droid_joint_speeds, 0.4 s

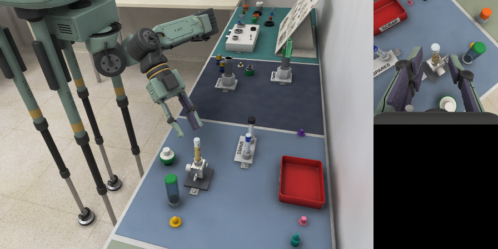R joints -44 98 66 139 109 83 109, 636 -211 174, 63 -32 -71, -46 -89 0, 40. Torso joints 618. Camera 923 -732 654, -38 68 -62, 90 43 -7

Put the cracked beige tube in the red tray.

[0.03, -0.02, 0.09, -0.03, 0.08, -0.04, 0.00, 0.67, 0.000]
